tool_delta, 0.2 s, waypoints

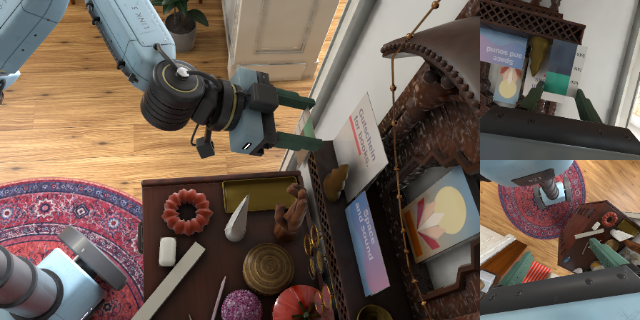R -339 465 135, 0 100 0, 62 0 78, 110. L 152 523 336, 94 34 7, -7 0 100, 59. Camera 987, 9 88 46, 100 -10 0

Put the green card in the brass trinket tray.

R499500500 L501500496500500500498
